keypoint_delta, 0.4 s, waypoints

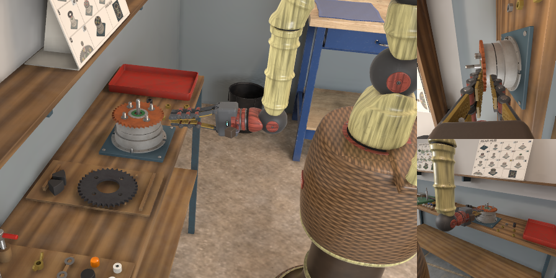R -52 702 1192, -98 13 14, 13 99 -2, 13. Base. Camera 800, 3 54 84, 100 -6 0

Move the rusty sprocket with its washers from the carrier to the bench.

R471499507499500501500500500 B500500500
